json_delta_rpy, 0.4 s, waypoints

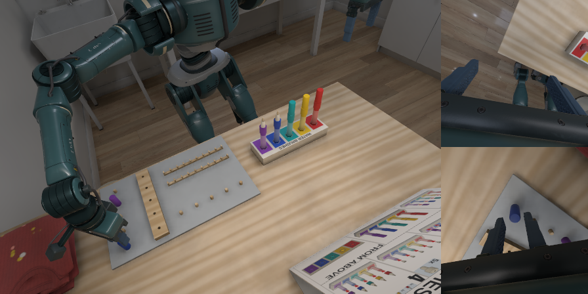R 440 -616 67, 1 0 -100, -83 -56 -1, 31. L 463 278 244, 0 0 -100, 0 -100 0, 110. Base. Camera 829 -492 640, -57 32 -75, 62 77 -14

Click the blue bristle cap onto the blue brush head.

{"right": {"position": {"x": -0.1, "y": -1.9, "z": -31.3}, "rotation": {"roll": 0.3, "pitch": 0.4, "yaw": 0.0}, "grip": 0.23}, "left": {"position": {"x": 0.0, "y": -0.1, "z": -0.1}}, "base": {"forward": -0.2, "left": 0.1, "turn_left": 0.0}}
